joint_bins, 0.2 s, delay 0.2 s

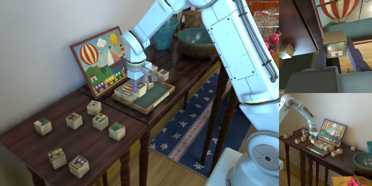R joints 11 34 -1 104 -13 50 -24, 551 -103 91, -1 0 -100, -2 -100 0, 38. Torso joints 540. Base. Camera 104 513 595, 47 -68 -57, -82 -58 1

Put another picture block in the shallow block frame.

128 130 128 129 129 125 129 102 128 128 128 128
